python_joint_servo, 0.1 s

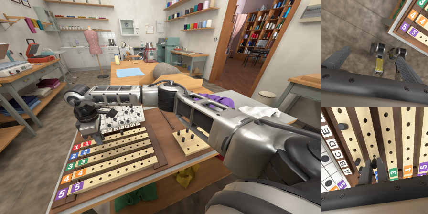R joints 85 11 -85 71 -96 92 -15, 508 -23 74, 0 0 -100, -97 26 0, 12. L joints -29 129 39 127 120 -74 55, 333 229 183, 0 0 -100, 0 -100 0, 110. Torso joints 345. Base. Head -36 33. Camera 112 -52 438, 68 -49 -55, -59 -81 0
right.servo_j([1.487, 0.199, -1.492, 1.244, -1.668, 1.603, -0.266])
right.gripper.move(0.012)
left.servo_j([-0.503, 2.246, 0.686, 2.214, 2.086, -1.286, 0.959])
left.gripper.move(0.110)
torso.move(0.345)
base.move(0.000, 0.000, 0.000)
head.move(-0.628, 0.577)

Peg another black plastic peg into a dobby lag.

right.servo_j([1.479, 0.198, -1.497, 1.243, -1.675, 1.590, -0.267])
right.gripper.move(0.000)
left.servo_j([-0.503, 2.245, 0.686, 2.214, 2.087, -1.286, 0.958])
